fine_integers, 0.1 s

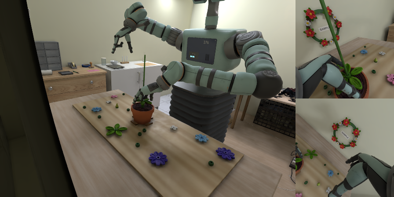R 512 -142 1124, 0 5 -100, 100 0 0, 61, tips 13 -11 103, 13 89 104, 5 37 63. L 509 33 932, -7 -50 -86, -99 14 0, 53, tips 12 7 104, 13 -80 106, 5 -37 53. Camera 901 557 1207, -58 -72 -37, -79 61 5
51220,-14153,112439,-21964,-21932,-553,6084,1274,-1057,10323,1320,8897,10388,535,3677,6258,50922,3253,93187,17684,-20457,4787,5287,1249,701,10433,1256,-7955,10624,543,-3738,5295

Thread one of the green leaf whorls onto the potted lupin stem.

54801,-12950,109084,-21682,-21461,-1322,6091,1258,-1031,10331,1311,8900,10408,537,3667,6274,50928,3239,93094,17662,-20459,4810,5518,1243,860,10344,1256,-8155,10624,540,-3740,5286
